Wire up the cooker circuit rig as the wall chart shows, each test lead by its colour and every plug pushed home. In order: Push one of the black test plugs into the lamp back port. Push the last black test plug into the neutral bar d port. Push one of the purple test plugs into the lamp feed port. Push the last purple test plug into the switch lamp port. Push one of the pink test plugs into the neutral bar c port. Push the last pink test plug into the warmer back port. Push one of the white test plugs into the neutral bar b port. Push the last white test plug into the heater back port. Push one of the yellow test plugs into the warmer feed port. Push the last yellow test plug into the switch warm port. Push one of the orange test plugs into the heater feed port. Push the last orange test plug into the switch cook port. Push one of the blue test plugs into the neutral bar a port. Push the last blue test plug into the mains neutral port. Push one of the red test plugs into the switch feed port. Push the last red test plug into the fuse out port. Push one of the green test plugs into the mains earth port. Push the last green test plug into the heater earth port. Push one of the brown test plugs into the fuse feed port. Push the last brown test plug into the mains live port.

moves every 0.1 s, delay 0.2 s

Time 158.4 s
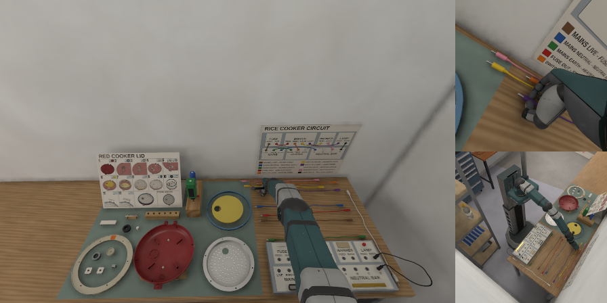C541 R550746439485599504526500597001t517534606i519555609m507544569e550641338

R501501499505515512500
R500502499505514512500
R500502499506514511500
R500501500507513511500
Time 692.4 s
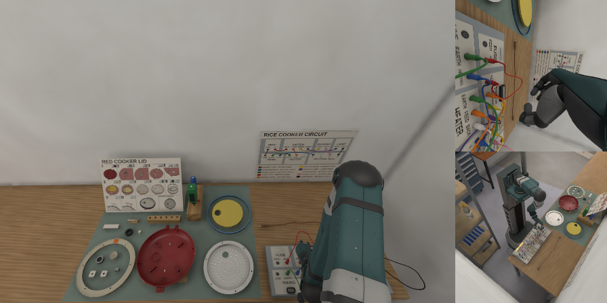C541 R582712342564571529462497592012t517528607i517566608m507544574e571587330

R473501542496505519500
R472502542495506519500
R471502542495507518500
R471504542494508517500
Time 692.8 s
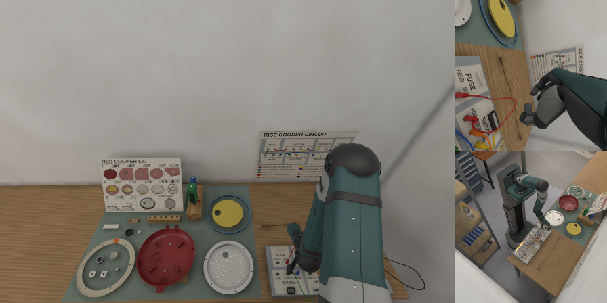C541 R572712359545587522469492595012t517528607i517566608m507544574e561578327

R472513541494508516500
R474524540494509515500
R479537534495508512500
R483545528496507509500
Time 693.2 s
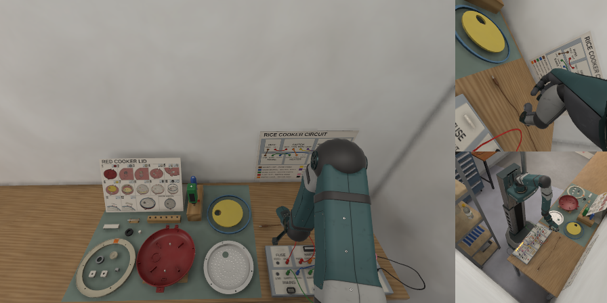C541 R560716376524596510482494598012t517528607i517566608m507544574e554580330

R487547522497505507500
R489544519498505506500
R492533513499503504500
R495521508499502502500
